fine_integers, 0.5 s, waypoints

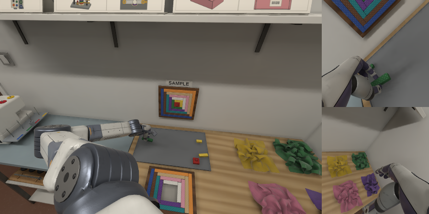R 594 35 522, 0 0 -100, 100 0 0, 96, tips 15 -12 123, 21 106 124, 4 106 125, -13 107 122, -28 104 102. L 332 635 60, 3 2 -100, -75 -66 -4, 4, tips 15 -33 124, 16 -61 125, 7 -44 65, -9 -41 58, -21 -40 52. Base. Camera 95 75 739, 42 70 -58, 86 -52 0
59445,3465,52221,-22209,-22213,-5,9600,1493,-1203,12307,2112,10564,12424,394,10632,12533,-1255,10667,12163,-2815,10435,10223,33207,63541,5959,-28345,12742,-271,419,1537,-3327,12404,1584,-6098,12484,665,-4394,6515,-939,-4104,5756,-2085,-3970,5238,0,0,0

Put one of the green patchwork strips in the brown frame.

59468,3462,52221,-22218,-22214,-3,9600,1492,-1200,12307,2113,10562,12425,393,10631,12533,-1256,10666,12164,-2816,10434,10224,31723,54327,6293,-25558,18050,-605,0,1636,-4483,12074,1729,-5120,12180,668,-4496,6289,-1002,-4229,5598,-2204,-4153,5065,-2,2,0
